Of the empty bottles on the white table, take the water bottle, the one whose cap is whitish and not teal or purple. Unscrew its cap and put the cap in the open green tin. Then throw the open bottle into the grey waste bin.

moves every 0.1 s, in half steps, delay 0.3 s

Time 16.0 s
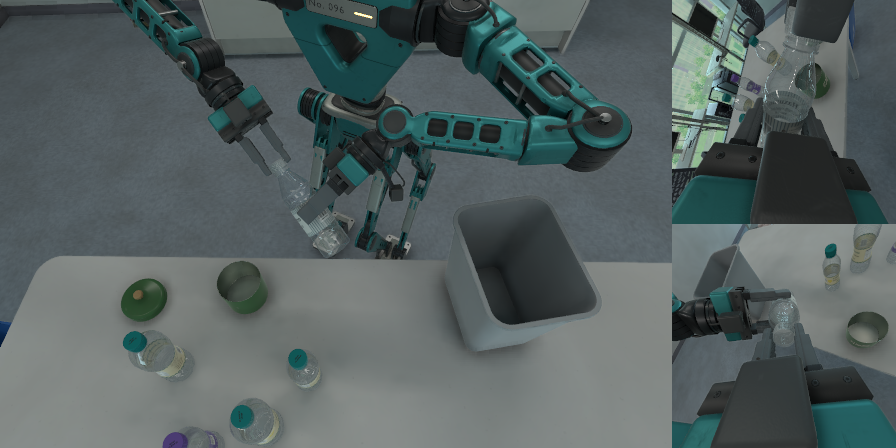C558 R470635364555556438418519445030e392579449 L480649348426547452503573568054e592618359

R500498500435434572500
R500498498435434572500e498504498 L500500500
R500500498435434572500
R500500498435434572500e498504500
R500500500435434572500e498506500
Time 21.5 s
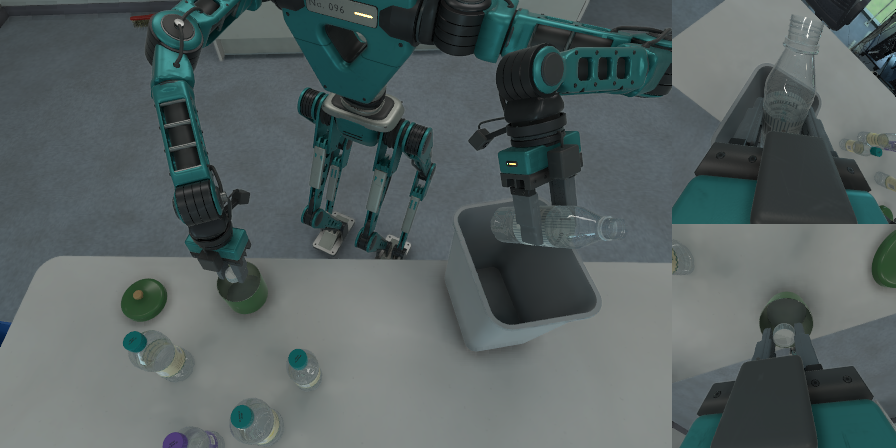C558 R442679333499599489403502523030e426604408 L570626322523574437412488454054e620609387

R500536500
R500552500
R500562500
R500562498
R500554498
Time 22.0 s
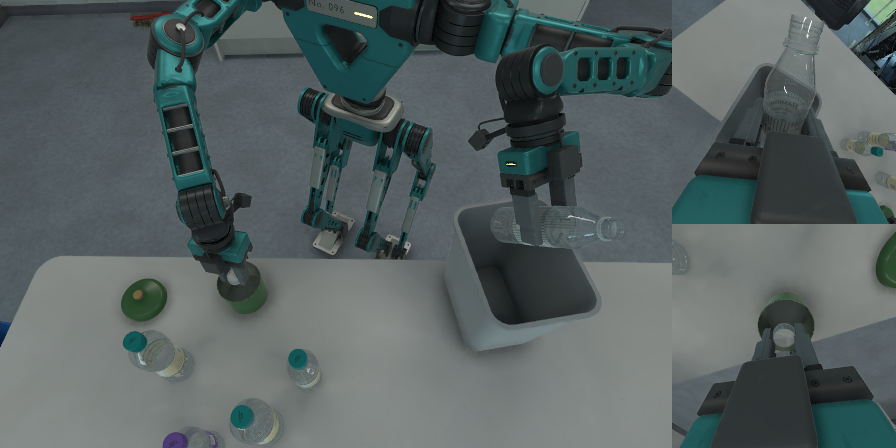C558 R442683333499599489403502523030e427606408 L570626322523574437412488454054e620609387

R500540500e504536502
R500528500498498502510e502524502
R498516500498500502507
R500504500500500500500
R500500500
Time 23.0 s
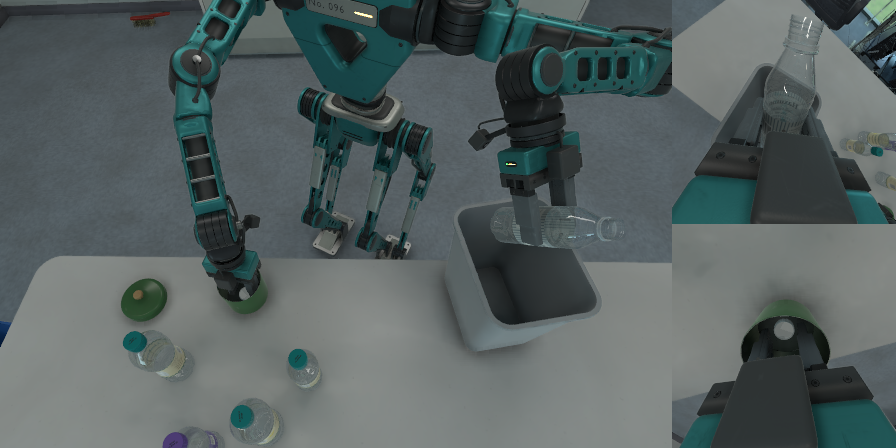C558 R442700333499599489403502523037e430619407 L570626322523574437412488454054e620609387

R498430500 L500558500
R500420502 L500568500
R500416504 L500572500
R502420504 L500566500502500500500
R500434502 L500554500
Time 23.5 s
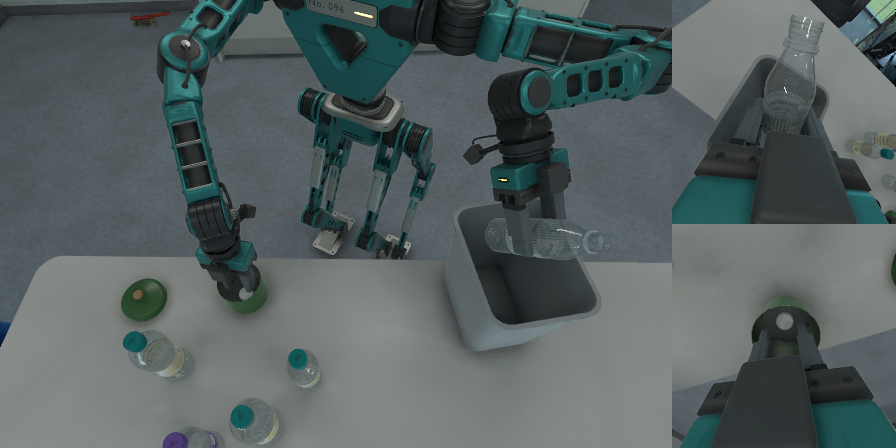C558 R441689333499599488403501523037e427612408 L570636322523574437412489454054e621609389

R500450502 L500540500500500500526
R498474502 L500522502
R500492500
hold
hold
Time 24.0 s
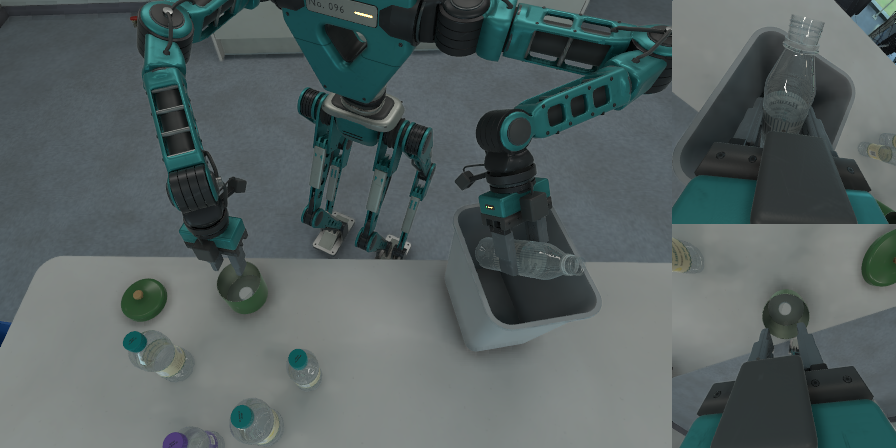C558 R442672334499599488403501523037e424600410 L570651322524574437412489454054e622609391

L500500500
hold
hold
L496472506500500500514
L493440514
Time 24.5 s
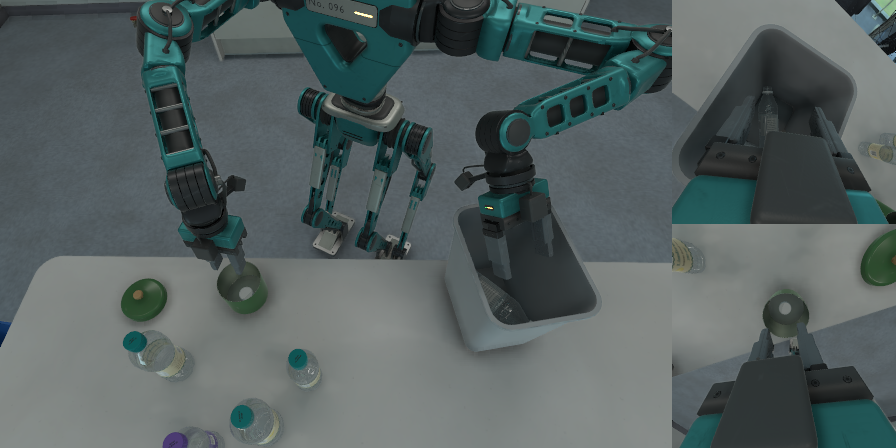C558 R442670334499599489403502523037e424600410 L570651322523574437412489454080e622609391

L491420521
L493414522
L493420520
L493434514
L497464508
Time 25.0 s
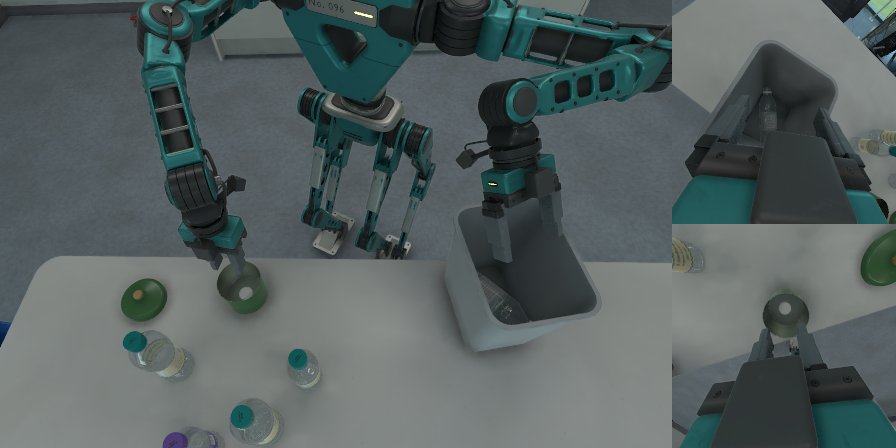C558 R442671334499599489403502523037e424600410 L568638325523574437412489454094e622609391

L500490502
hold
hold
hold
L500500500
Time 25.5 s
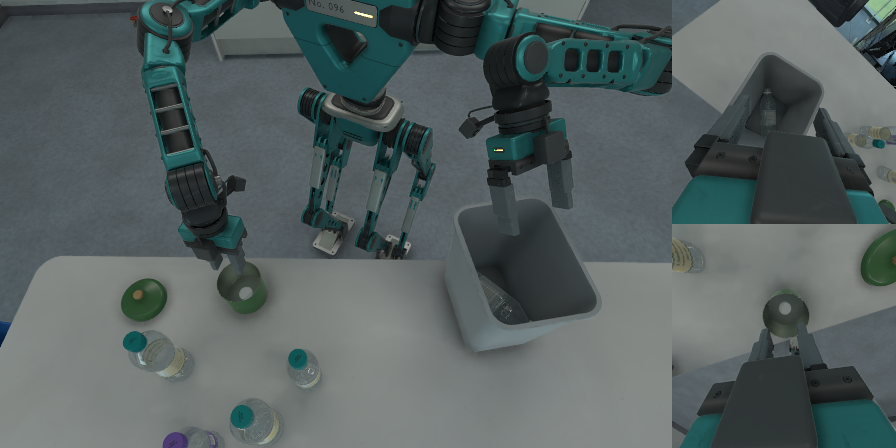C558 R442671334499599489403502523037e424600410 L568626328523574437412489454094e620608388

hold
hold
hold
hold
hold
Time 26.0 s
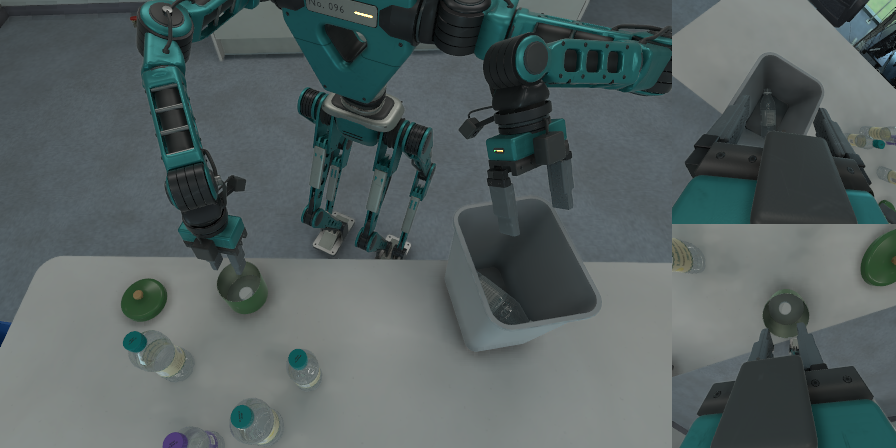C558 R442671334499599489403502523037e424600410 L568627328523574437412489454094e620608387

hold
hold
hold
hold
hold
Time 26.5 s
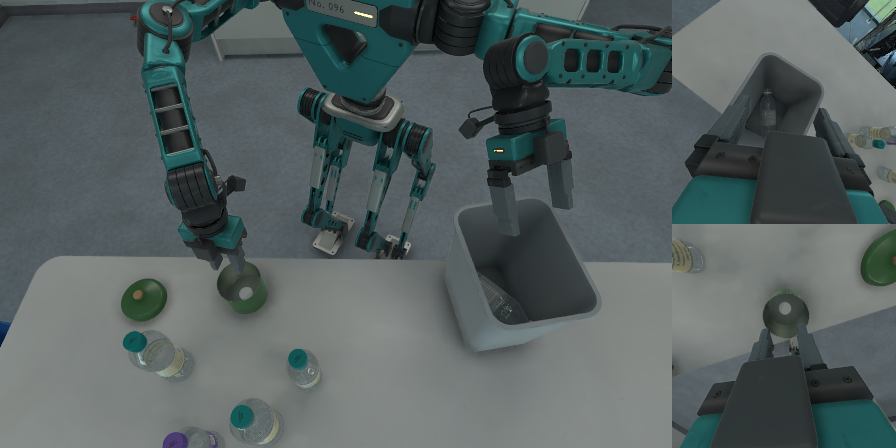C558 R442671334499599489403502523037e424600410 L568627328523574437412489454094e620608387

done
